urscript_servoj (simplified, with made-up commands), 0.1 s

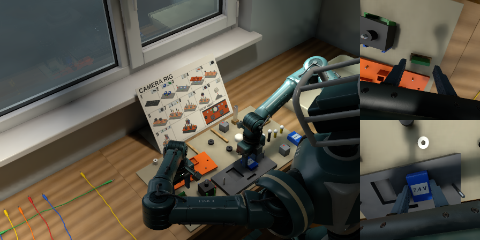R joints 101 18 -116 107 -86 65 85, 386 -38 42, 0 0 -100, 1 -100 0, 40. L joints 99 58 -111 108 91 -76 50, 435 272 67, 0 -1 -100, -1 100 -1, 58. Torso joints 299. Base. Camera -318 773 1188, 62 -43 -65, -61 -79 -5
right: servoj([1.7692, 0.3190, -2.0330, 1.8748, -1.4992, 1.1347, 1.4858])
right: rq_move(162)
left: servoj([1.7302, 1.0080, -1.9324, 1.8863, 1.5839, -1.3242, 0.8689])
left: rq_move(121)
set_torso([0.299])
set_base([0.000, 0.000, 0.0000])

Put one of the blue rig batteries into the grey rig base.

right: rq_move(132)
left: servoj([1.7279, 1.0076, -1.9331, 1.8858, 1.5821, -1.3220, 0.8694])
set_base([0.000, 0.000, -0.0002])
